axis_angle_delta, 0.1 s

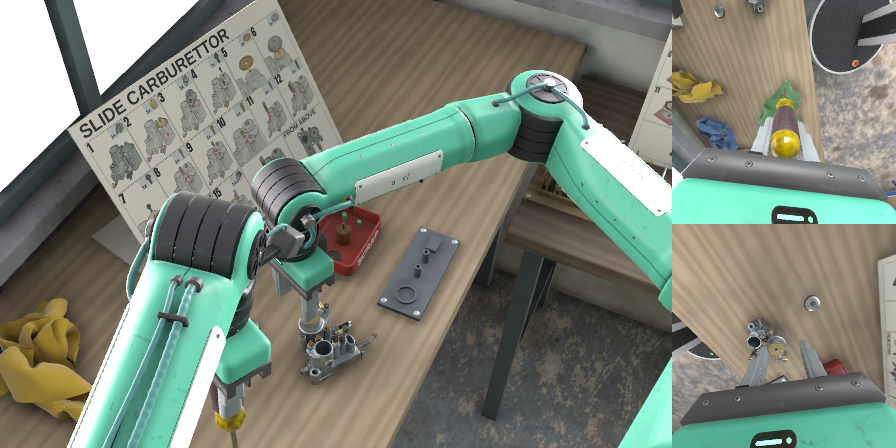R 597 -61 110, 0 0 -100, 98 -21 0, 46. L 480 185 335, 2 9 -100, -97 24 1, 31. Base. Camera 139 433 1053, 40 -51 -76, -79 -61 -1

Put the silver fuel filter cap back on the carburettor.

right position: 4.4 1.7 -0.2; rotation: -0.21 -0.97 0.11 0.1
left position: 0.0 0.0 0.0; gripper: 0.0
base: 0.0 0.0 0.0
